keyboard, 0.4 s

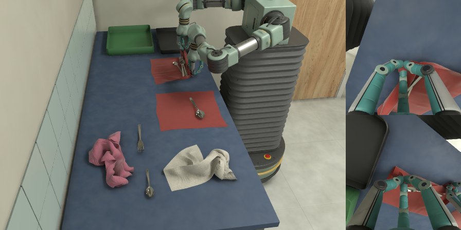R 64 795 1722, 0 100 -1, 13 -1 -99, 0, tips 0 -7 147, 7 4 148, -7 5 147. L 122 859 1527, -1 100 0, -31 0 -95, 0, tips 0 8 146, 7 -3 147, -7 -4 146. Base. Camera 874, 0 61 80, 100 0 0

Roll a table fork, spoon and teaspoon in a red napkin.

R> z38 L> a1 r6 s3 e1 z51
